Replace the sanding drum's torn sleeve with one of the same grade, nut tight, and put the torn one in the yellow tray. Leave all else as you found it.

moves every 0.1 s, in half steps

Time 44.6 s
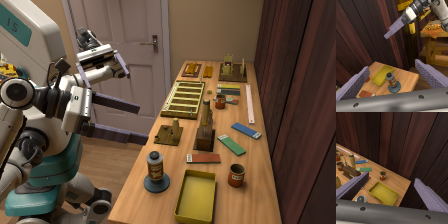C532 R481586371587544520523499403128e394607310 L446588438545534418411514457128e431618546

hold
R500494500 L500494500
R500480500e500480500 L500480500e500480500
R500464500e502466499 L500464500e500464500
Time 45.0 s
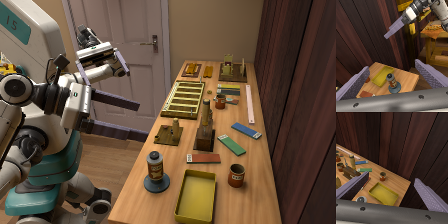C532 R481582371587544520523499403128e394604310 L447585438545534418411514457128e431616545

R500456500e500456500 L498456501e500456500
R500458500e498456501 L500458500e500458500
R500464500e500464500 L500464500e500462500
R500478500e504478499 L500478500e499476503
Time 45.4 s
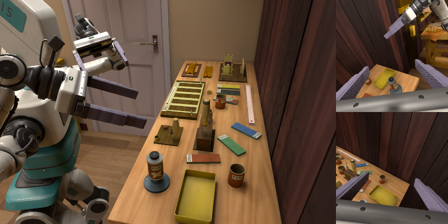C532 R481574371587544520523499403128e394595310 L446576438545534418411514457128e431606545

R500492500 L500492500
hold
hold
hold
hold
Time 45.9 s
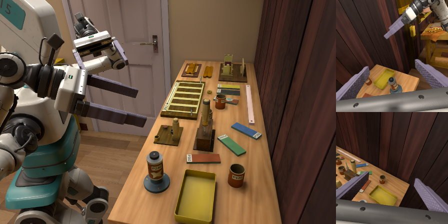C532 R481573371587544520523499403128e394594310 L446576438545534418411514457128e431605546

B502500496
B508500483
B517499465
R501502497 B525499451
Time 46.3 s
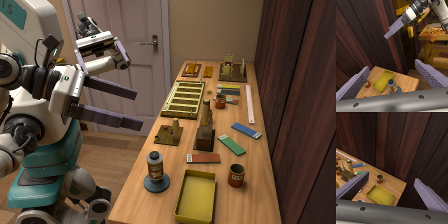C532 R480573365588544515518499402128e390594309 L449576434541534415409514462128e440605542

L505502496 B529499444
B528499445
B522499455
B514499472
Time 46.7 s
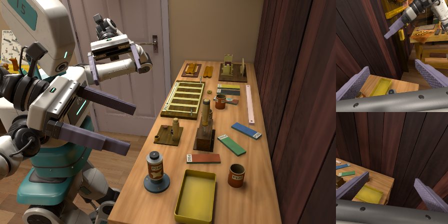C532 R478573348590544501502499400128e380595307 L459576421526534410404514477128e467605529

R498498501 L497498502
R499498503 L498498504
hold
hold
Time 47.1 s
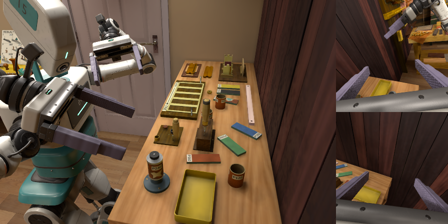C532 R478573346590544500500499400128e379594307 L460576420525534409403514479128e469605528

hold
hold
hold
E504500
E524502
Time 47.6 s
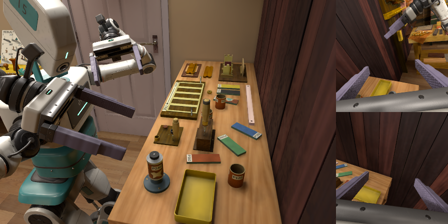C532 R478573346590544500500499400128e379594307 L460576420525534409403514479128e469605528

E555504
E585506
E603507
E602508
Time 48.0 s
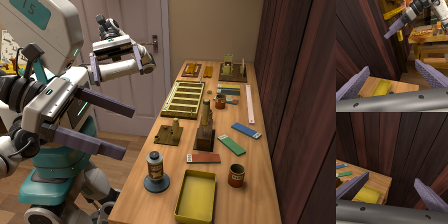C532 R478573346590544500500499400128e379594307 L460576420525534409403514479128e469605528

E582506
hold
hold
hold
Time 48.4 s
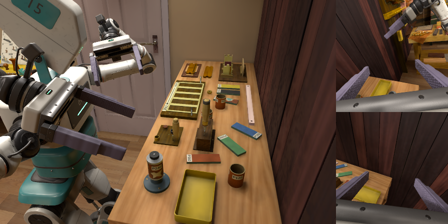C532 R478573346590544500500499400128e379594307 L460576420525534409403514479128e469605528

hold
hold
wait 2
R500500500500500500460 L504518502502498502460
R500500500500500500460 L508538506506496504460
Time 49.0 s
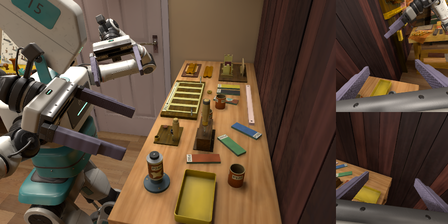C532 R478573346590544500500499400128e379594307 L460578420525535410403514478128e469606528

R500500500500500500460 L514560510510494508460
L520580512512494510500
R500500500500500500460 L522594512514492510500
R500500500500500500466 L522598514516492510465
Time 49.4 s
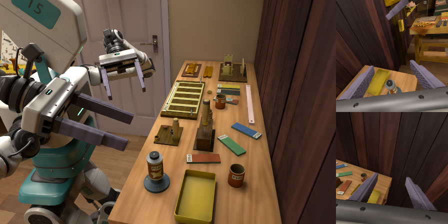C532 R478573346590544500500499400069e379594307 L464594422527544414404509475090e468614532

R500500500 L522598514516492512500
L522598514516490512500
L522598516516490512500
L522598516516492512500
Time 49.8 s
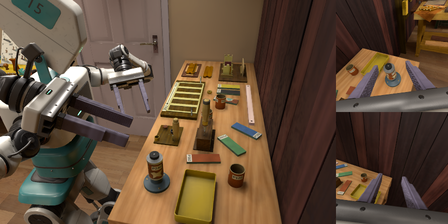C532 R478573346590544500500499400054e379594307 L469616425528556422405504469076e465623537

L520594514514492510500
L518584512514492510500
L512562510510494508500
L508540506506496504500
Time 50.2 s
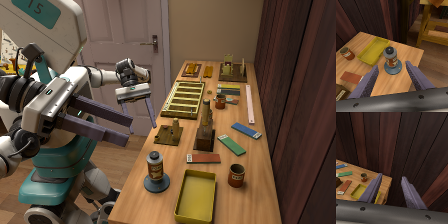C532 R478573346590544500500499400054e379594307 L473634428527565430407500464076e462630539

L504520504504498502500
hold
hold
hold
hold
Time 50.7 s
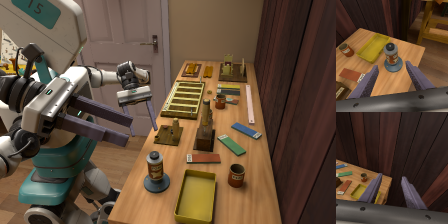C532 R478573346590544500500499400054e379594307 L473637429527567431407500463076e461630539

R500502498502500500500
R502508496506500502500
R504514494510502504500
R504518492514502506500
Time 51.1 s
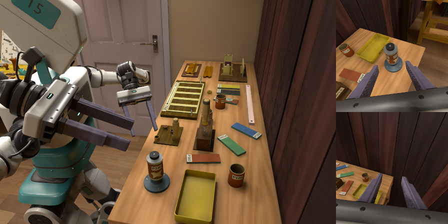C532 R478575345589546501499505400054e380596306 L473637429527567431407500463076e461630539

R504522492518502506500e504520496
R508528494520502508500e504526494
R510532496522500508500e512526496
R512538500526500512500
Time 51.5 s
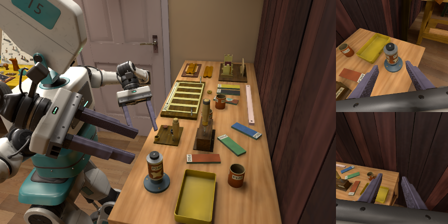C532 R480582344586551509498521402054e382602305 L473637429527567431407500463076e461630539

R514540506530500514500
R516546514532498516500e526536498
R518548522532496516500e538540498 Le500498502
R520548532530494518500e544538498
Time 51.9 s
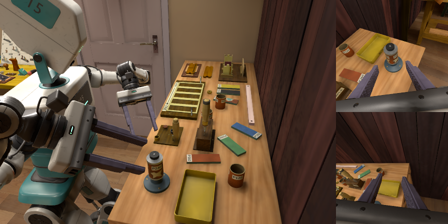C532 R484592348579556524496544410054e388609305 L473637428527567431407500463076e461630539

R520546544530492520500e546528502
R520548554528490524500e550526504
R520546566526488524500e556520508
R518544574524486526500e562516512
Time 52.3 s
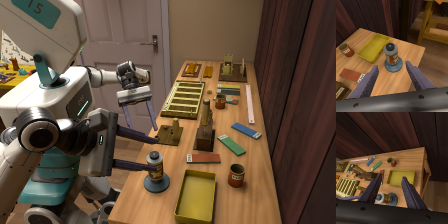C532 R489602361565563543494561421054e399615306 L473637428527567431407500463076e461630539

R514540582520486528500e568508516
R510538588516486528500e570500520
R506536592510484530500e570492522
R500534592504484530500e568484524
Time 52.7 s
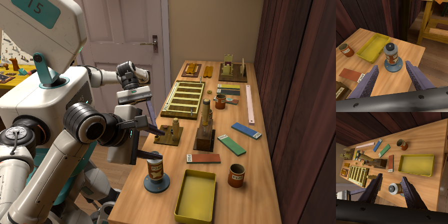C532 R491611381544570556488567427054e415616310 L473637428527567431407500463076e461630539

R494532588500486528500e566478528
R488532584494488528500e564468530 L500500500
R486532576490490528500e560458534 Le500502498
R484532568486492526500e552450536
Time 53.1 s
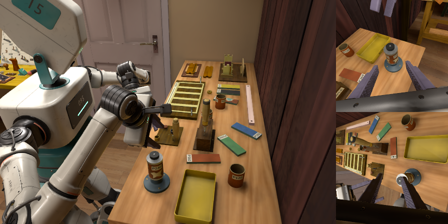C532 R488618399522581555480559422054e429609317 L473637428527567431407500463076e462630539

R482532556480494524500e548450538
R482530546478498522500e542446540
R484530536476502518500e534442540
R486528522474504516500e526442538
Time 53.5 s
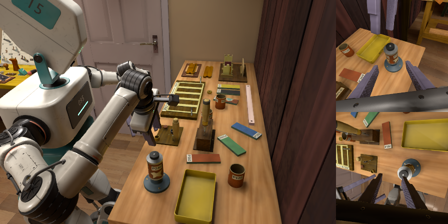C532 R485624408509590542473543414054e439596326 L473637428527567431407500463076e461630539

R488526512474504514500e520446536
R492522504474506510500e516448536
R496518498474510508500e510448534
R496514494476510506500e506452532
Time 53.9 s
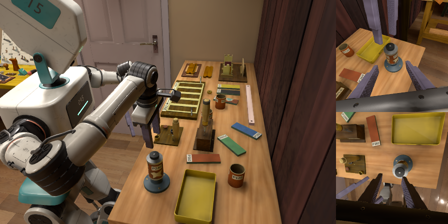C532 R483629409501598520465519408054e442584334 L473637428527567431407500463076e461630539

R498512490478510504500e502456530
R500508486480510502500e500462526
R500506486482510502500e500468524
R500504488486508502500e498474518
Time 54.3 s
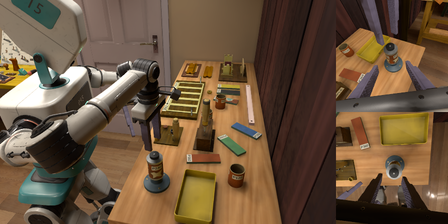C532 R483631406500600505457504410054e443576340 L473637428527567431407500463076e461630539

R502502490490506500500e498480514
R502500492492504500500e498486510
R500500496
hold
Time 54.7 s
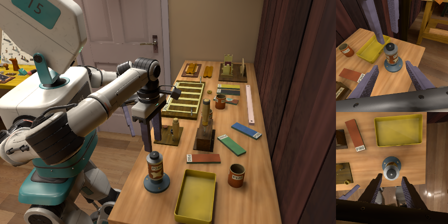C532 R483631405500600500455500411054e442573342 L473637429527567431407500463076e461630539

hold
R500506500500512500490
R500516502500524500500
R500526502500532500500
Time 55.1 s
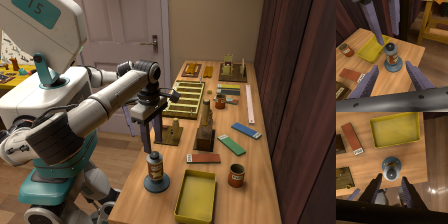C532 R483634405500600500444500417054e442573342 L473637428527567431407500463076e461630539

R500534502500536500500
R500538502500538500500
R498536500500538500500
R500528500500538500500
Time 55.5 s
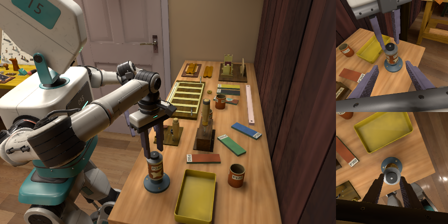C532 R483642405500600500423500437044e443574342 L473637428527567431407500463076e461630539

R500520500500540500500
R500512500500546500500
R500506500500552500500
R500504500500556500500e494484506
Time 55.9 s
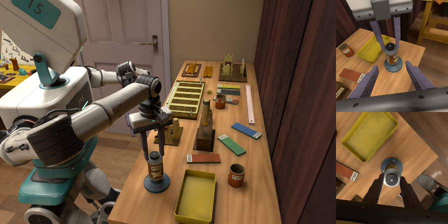C532 R483644405500600500405500469044e443574342 L473637428527567431407500463076e461630539

R500502500500556500500
R500502502500548500500
R500502500500538500500
R500500500500520500500
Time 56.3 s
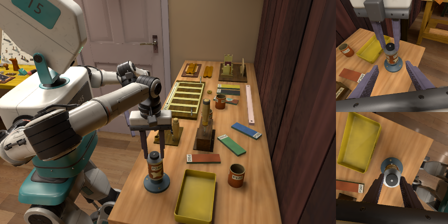C532 R483645405500600500400500502044e442571343 L473637428527567431407500463076e461630539

R500500500500506500500
hold
hold
R500502502500498500460
R500504502500498500460
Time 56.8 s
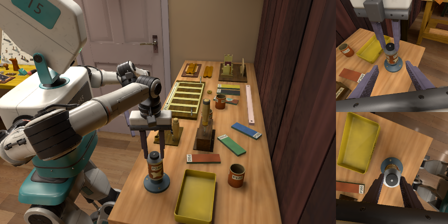C532 R483645406500600500400500503044e442571343 L473637428527567431407500463076e461630539

R500504500500490500460
R500502500500480500500
R500500500500468500466
R500500500500456500500
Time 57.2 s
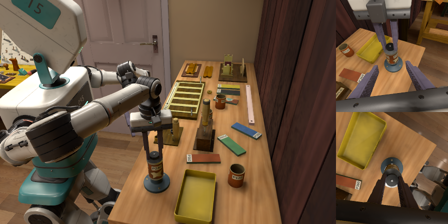C532 R483645406500600500401500484031e442572343 L473637428527567431407500463076e461630539

R500500500500442500500
R500500500500428500500
R500500500500414500500
R500500500500404500500e506514496
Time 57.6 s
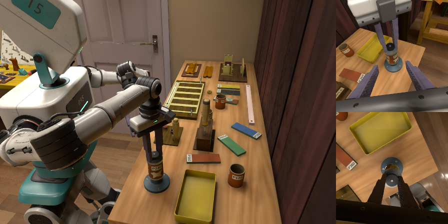C532 R483645406500600500421500439031e444576341 L473637428527567431407500463076e461630539

R500500500500400500500
R500500500500398500500
R500500500500398500500
R500500500500398500500
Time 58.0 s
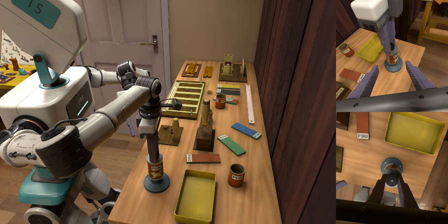C532 R483645406500600500487500401031e445580341 L473637428527567431407500463076e461630539

R500500500500398500500
R500500500500398500500e504512498
R500500500500398500500
R500500500500398500500
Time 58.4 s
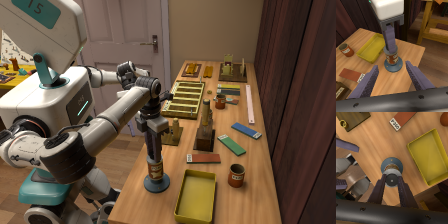C532 R483645406500600500568500427031e447583340 L473637428527567431407500463076e461630539

R500500500500398500500
R500500500500400500500
R500500500500400500500e504510500
R500500500500398500500
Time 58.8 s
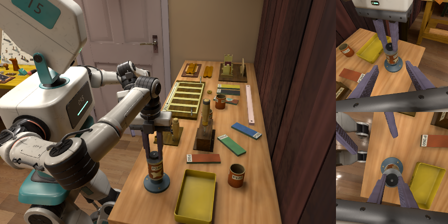C532 R483645406500600500600500496031e448587339 L473637428527567431407500463076e461630539

R500500500500398500500
R500500500500398500500
R500500500500398500500
R500500500500398500500e504510502
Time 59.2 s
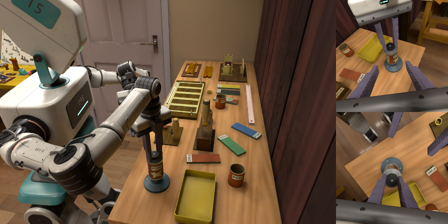C532 R483645406500600500574500567031e449591339 L473637428527567431407500463076e461630539

R498500500500398500500
R498500500500398500500
R498500500500398500500
R500500500500398500500
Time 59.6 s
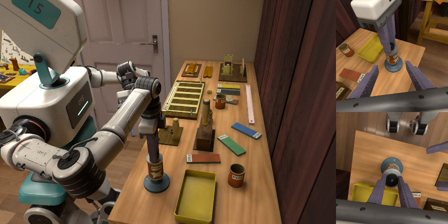C532 R483645406500600500505500600031e450594339 L473637429527567431407500463076e461630539

R500500500498398500500e504506504
R498500500500402500500
R498500500500420500500
R498500500500442500500
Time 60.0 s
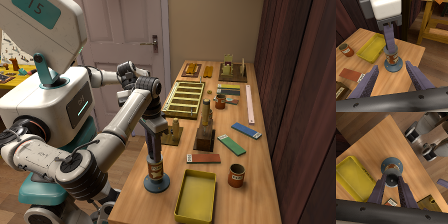C532 R483645406500600500442500582031e451596340 L474637429527567431407500463076e461630539

R500500500500470500500
R500500500498490500500
hold
hold
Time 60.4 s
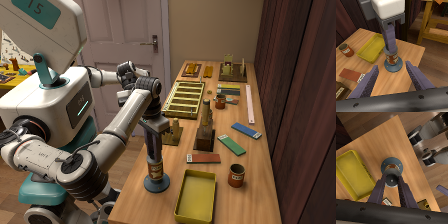C532 R483645406500600500435500576031e451596340 L473637428527567431407500463076e461630539

R498500500500504500510
R498500500500508500500
R498500500498520500500
R500500500500536500500
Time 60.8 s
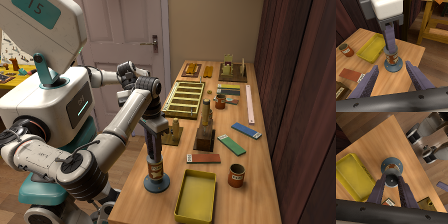C532 R483645406500600500444500583041e451596340 L473637428527567431407500463076e461630539

R500500500500556500500
R500500500498576500500e496482500
R500500500498590500500
R500498500500598500500
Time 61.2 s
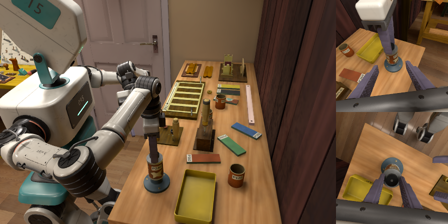C532 R483645406500600499492501600041e450593340 L473637428527567431407500463076e461630539

R500500500502602500500
R500500500500604500500
R500500500500604500500
R500500500500602500500e494484498
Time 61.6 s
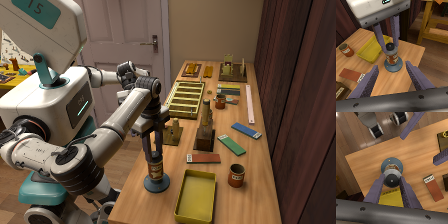C532 R483645406500600500572500569041e450591340 L473637429527567431407500463076e461630539

R500500500500602500500
R500498500500604500500
R500500500500604500500
R500500500500602500500e492482498
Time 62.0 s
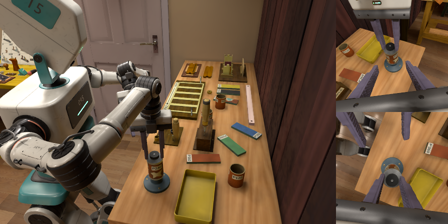C532 R483645406500600500600500497041e448588340 L473637428527567431407500463076e461630539

R500500500500602500500
R500500500500604500500
R500500500500604500500
R500498500500602498500e492480502
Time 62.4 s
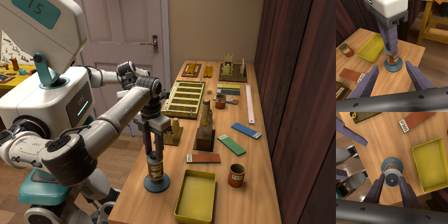C532 R483645406500600500568500427041e447585340 L473637428527567431407500463076e461630539

R500500500500602500500
R500500500500604500500
R500500500500604500500
R500500500500602500500e492476504
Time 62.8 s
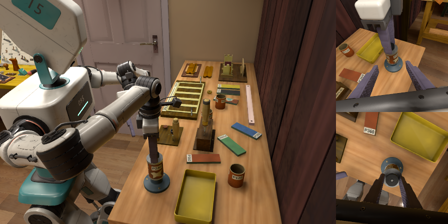C532 R483645406500600500495500400041e446581340 L473637428527567431407500463076e461630539

R500500500500602500500
R500500500500602500500
R500500500500604500500
R500500500498604500500
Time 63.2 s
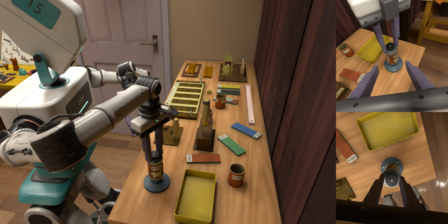C532 R483645405500600500432500426041e444576341 L473637428527567431407500463076e461630539

R500500502498602500500
R500500500500598500500e490476508
R500500498500582500500
R500500500500558500500
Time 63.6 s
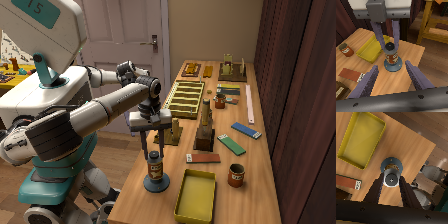C532 R483645406500600500400500494041e442572343 L473637428527567431407500463076e461630539

R500500500500530500500
R500498500500510500500
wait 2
R500500500500498500488
hold
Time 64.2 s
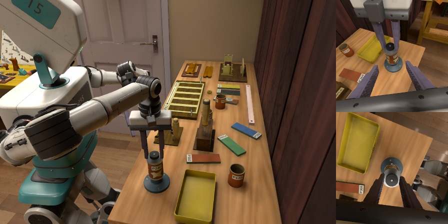C532 R483645406500600500400500503041e442571343 L473637428527567431407500463076e461630539

hold
hold
hold
hold
R500500500500498500500
